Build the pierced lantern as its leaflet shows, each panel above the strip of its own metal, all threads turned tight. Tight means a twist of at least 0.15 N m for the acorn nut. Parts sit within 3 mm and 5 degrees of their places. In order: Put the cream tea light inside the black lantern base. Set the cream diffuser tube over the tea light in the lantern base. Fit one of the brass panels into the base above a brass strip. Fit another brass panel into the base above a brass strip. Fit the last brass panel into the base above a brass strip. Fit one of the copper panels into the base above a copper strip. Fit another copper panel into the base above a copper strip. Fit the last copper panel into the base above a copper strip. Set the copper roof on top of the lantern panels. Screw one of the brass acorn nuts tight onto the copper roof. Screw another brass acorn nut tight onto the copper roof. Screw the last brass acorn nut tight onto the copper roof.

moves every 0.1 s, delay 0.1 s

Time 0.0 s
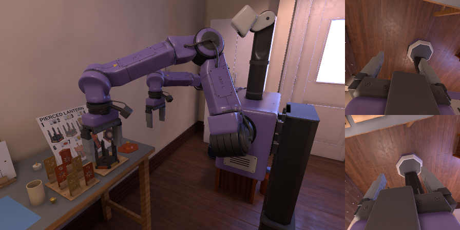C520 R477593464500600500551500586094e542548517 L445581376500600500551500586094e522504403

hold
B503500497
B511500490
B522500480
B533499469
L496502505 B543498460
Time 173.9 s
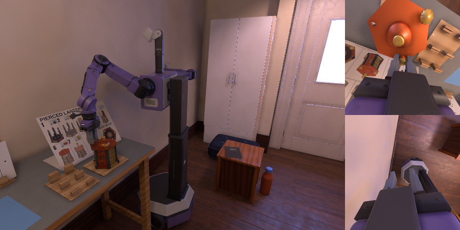C520 R464616746500600500600500491036e543565718 L392623474500600500461500408020e387528547

L500500500500570500500e504494497
L500501500500570500500
L500500500500570500500e506494495
L500500500500570500500
L500500500500571500500e507493494
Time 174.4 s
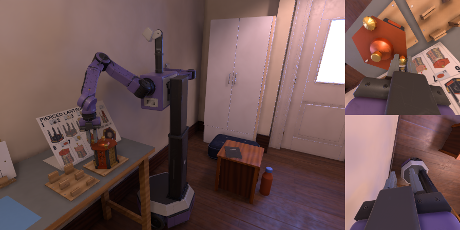C520 R464616746500600500600500491036e543564718 L392623474500600500403500477020e389525546

L500501500501571500500
L500501500501570500500e507492493
L500500500500570500500
L500501500500570500500
L500501500500571500500e511490492
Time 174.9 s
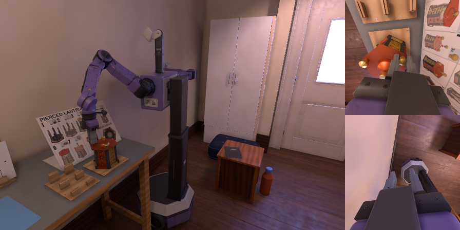C520 R464616746500600500600500491036e543565718 L392623474500600500439500579020e392522543

L500501500500571500500
L500501500500570500500
L500501500500570500500e514489489
L500501500500568500500
L500501500500555500500
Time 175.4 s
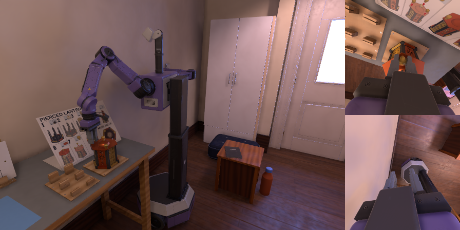C520 R464616746500600500600500491036e543565718 L392624474500600500537500593020e398517539

L500501500500540500500
L500500500500529500500
L500500500500525500500e505497496
L500500500500523500500
L500500500500525500500
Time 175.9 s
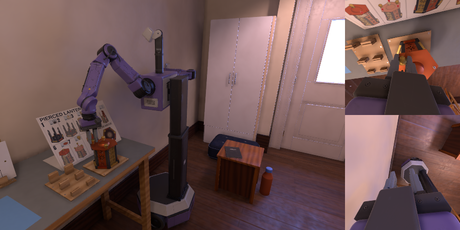C520 R464616746500600500600500491036e543565718 L392624474500600500579500562020e403514536

L500501500500538500500
L500501500500553500500e517492487
L500501500501565500500
L500501500501565500500
L500501500501547500500
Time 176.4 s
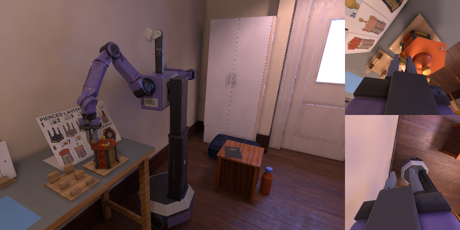C520 R464616746500600500600500491036e543565718 L392624474500600500600500494020e408511533

L500501500500525500500e507498494
hold
hold
hold
hold
L500500500500476500510
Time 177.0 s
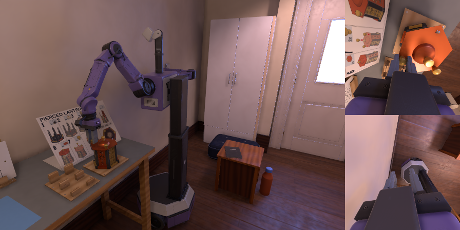C520 R464616746500600500600500491036e543565718 L392624474500600500593500463020e412509529

L500500500500453500509
L500500500500435500500e476510516
L500500500500431500500
L500500500500430500500
L500500500500430500500e478513515
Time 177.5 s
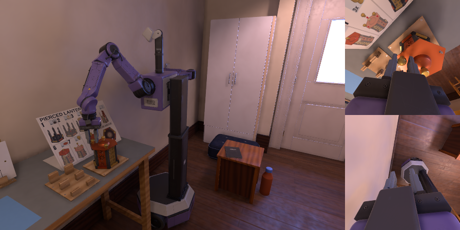C520 R464616746500600500600500491036e543564718 L392624474500600500597500525029e406512534

L500500499500429500500
L500500499500429500500e480514514
L499500500500430500500
L500500500500430500500e484514512
L500500500500430500500
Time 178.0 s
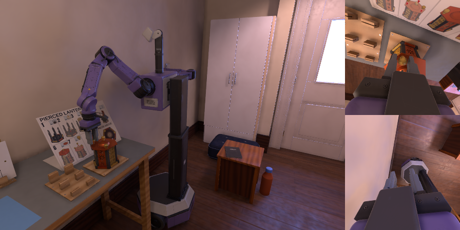C520 R464616746500600500600500491036e543564718 L392624473500600500527500596029e397517540

L500500500500430500500
L500500500500430500500e488511508
L500500500500430500500
L500500500500429500500e489511507
L500500500500429501500
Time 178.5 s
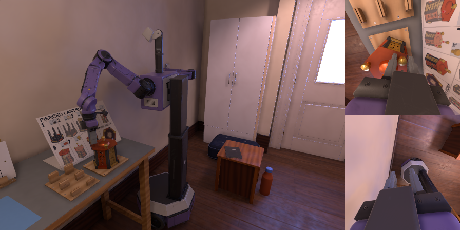C520 R464616746500600500600500491036e543564718 L392624474500600500439500579029e392522543

L500500500500429501500e492510506
L500500500500430500500
L500500500500430500500
L500500500500430500500e494508504
L500500500500429500500
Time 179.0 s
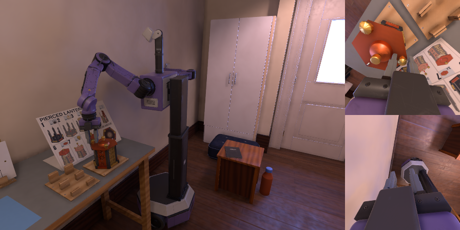C520 R464616746500600500600500491036e543565718 L392624474500600500403500477029e389526546

L500500499500429500500e494508504
L500500500500430500500
L500500500500430500500e495507504
L500500500500430500500
L500500500500429500500e496506503
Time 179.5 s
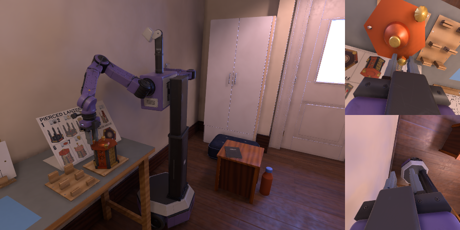C520 R464616746500600500600500491036e543565718 L392624473500600500471500404029e386529547

L500500500499429500500
L500500500499433500500e497505503
L500500500500453500500
L500500500500475500500
hold
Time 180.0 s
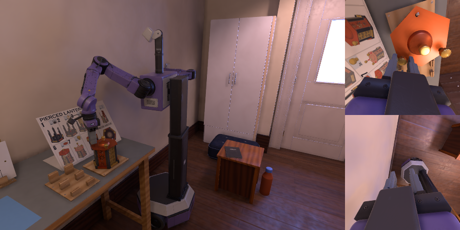C520 R464616746500600500600500491036e543565718 L392624474500600500563500422029e385531548

hold
hold
hold
L500500500500522500471e500500499
L500500500500543500500
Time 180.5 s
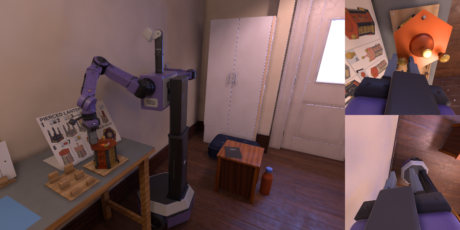C520 R464616746500600500600500491036e543565718 L392624474500600500568500426028e385531548

L500500500500559500500e502497498
L500500500500563500500
L500500500500565500500e502497498
L500500500500565500500
L500500500500565500500e503496497
